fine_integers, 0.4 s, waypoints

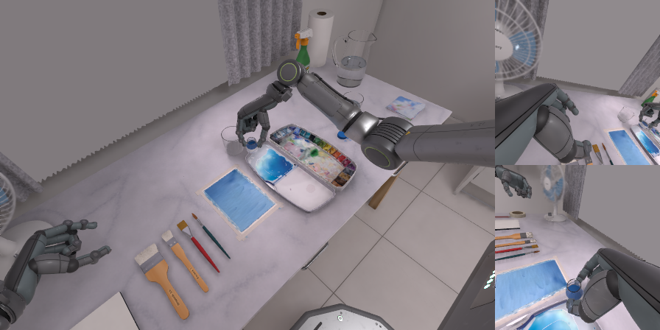R 711 -194 106, -25 30 -92, 74 67 2, 18, tips 18 30 148, 18 79 149, 8 53 75, -12 50 67, -26 49 61. L 660 302 206, 0 -82 -57, -100 1 0, 38, tips 18 -17 148, 18 -94 149, 7 -52 88, -11 -48 78, -26 -47 70. Camera 246 181 728, 50 -38 -78, -66 -75 -6
71059,-19372,10638,-11251,-25312,-2557,1809,1821,3028,14764,1830,7915,14877,799,5320,7510,-1230,5013,6665,-2603,4941,6070,66041,30221,20639,16336,-16457,8607,3778,1845,-1729,14784,1796,-9366,14912,745,-5206,8829,-1148,-4817,7820,-2575,-4661,7049

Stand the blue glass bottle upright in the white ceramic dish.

69035,-24762,8299,-10262,-28016,-771,368,2008,5294,14101,2136,5728,14191,800,5323,7501,-1255,5038,6615,-2531,4900,6111,66043,30199,20642,16334,-16462,8609,3698,1842,-1740,14785,1796,-9369,14910,746,-5215,8828,-1149,-4817,7833,-2532,-4579,6987
